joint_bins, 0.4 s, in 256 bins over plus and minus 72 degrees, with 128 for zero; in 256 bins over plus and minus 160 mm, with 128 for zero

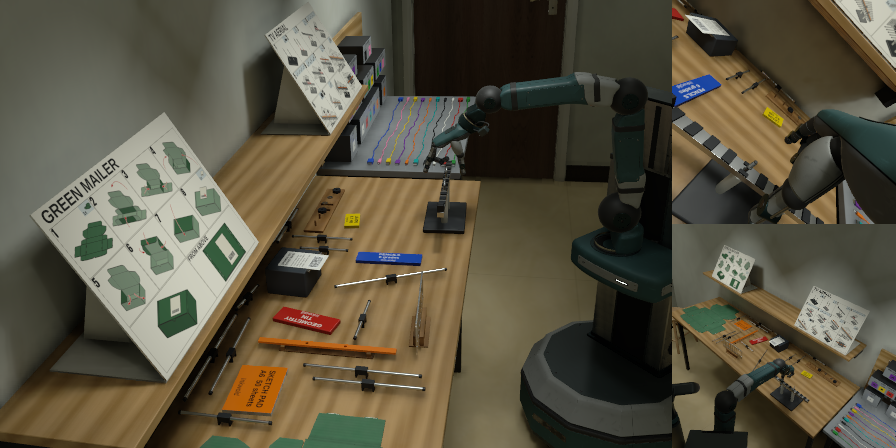R joints 43 -4 101 44 2, 432 -321 173, 4 -1 -100, 71 -70 4, 62, tips 15 -4 125, 17 101 125, 6 43 89. Torso joints 319. Base. Camera 1695 1234 1025, -44 -77 -45, -85 52 -7

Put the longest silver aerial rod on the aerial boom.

128 128 128 128 128 190 128 128 128 128 128 128 128 128 123 128 128 128 128
